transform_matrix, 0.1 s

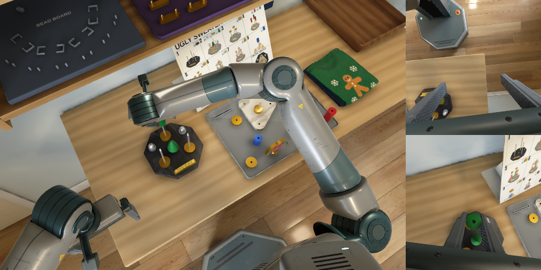R 690 17 201, 40 -24 -89, -52 -85 0, 31. L 405 298 312, 0 0 -100, 0 100 0, 128. Base. Camera 204 151 1054, 36 -22 -91, -55 -84 -1
right matrix: 0.756 -0.521 0.396 0.690 -0.463 -0.854 -0.239 0.017 0.462 -0.003 -0.887 0.201; gripper: 0.031
left matrix: -1.000 -0.001 -0.001 0.405 -0.001 1.000 0.000 0.298 0.001 0.000 -1.000 0.312; gripper: 0.128
base: 0.000 0.000 0.000

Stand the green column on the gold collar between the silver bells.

right matrix: 0.757 -0.521 0.396 0.690 -0.463 -0.854 -0.239 0.017 0.462 -0.003 -0.887 0.169; gripper: 0.021
left matrix: -1.000 -0.001 -0.002 0.405 -0.001 1.000 0.000 0.298 0.002 0.000 -1.000 0.312
